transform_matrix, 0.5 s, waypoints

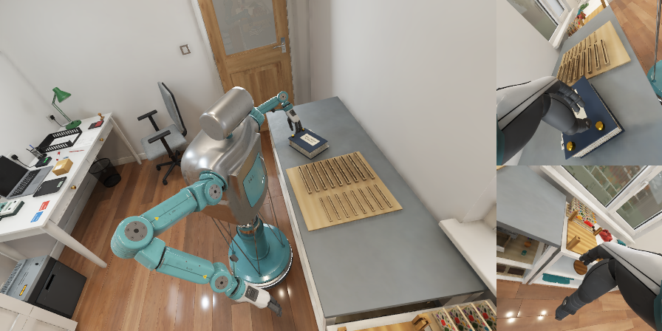R 323 -467 163, 0 0 -100, 100 0 0, 96, tips 15 -12 123, 21 106 124, 4 106 125. L 169 555 128, 0 -1 -100, -85 52 0, 26, tips 15 -26 124, 21 -68 126, 4 -68 126. Base. Camera 549 -661 1076, -40 61 -68, 91 37 -20
right matrix: -0.001 1.000 0.001 0.323 1.000 0.001 0.001 -0.467 0.001 0.001 -1.000 0.163; gripper: 0.096; thumb: 0.015 -0.012 0.123; index: 0.021 0.106 0.124; middle: 0.004 0.106 0.125
left matrix: -0.524 -0.852 -0.002 0.169 -0.852 0.524 -0.009 0.555 0.009 -0.002 -1.000 0.128; gripper: 0.026; thumb: 0.015 -0.026 0.124; index: 0.021 -0.068 0.126; middle: 0.004 -0.068 0.126
base: 0.000 0.000 0.000

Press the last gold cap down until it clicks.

right matrix: -0.001 1.000 0.000 0.323 1.000 0.001 0.001 -0.467 0.001 0.000 -1.000 0.163
left matrix: -0.527 -0.850 0.000 0.123 -0.850 0.527 0.000 0.608 0.000 0.000 -1.000 0.193; gripper: 0.027; thumb: 0.015 -0.026 0.125
